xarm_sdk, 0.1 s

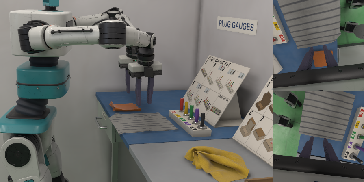R 457 -67 953, 1 15 -99, 95 30 6, 36. L 420 139 952, 3 17 -98, -98 -20 -7, 36. Base. Camera 350 -1567 1350, 5 97 -23, 100 -4 3
right.set_servo_cartesian([456.8, -66.8, 952.5, 176.7, -8.1, 108.1])
right.set_gripper_position(238)
left.set_servo_cartesian([419.7, 139.2, 951.8, -176.2, 9.3, -78.1])
left.set_gripper_position(242)
base.move(0.0, 0.0, 0.0)

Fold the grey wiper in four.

right.set_servo_cartesian([491.2, -57.1, 961.3, 179.2, -8.5, 102.0])
left.set_servo_cartesian([453.7, 143.4, 961.3, -179.2, 8.9, -79.1])
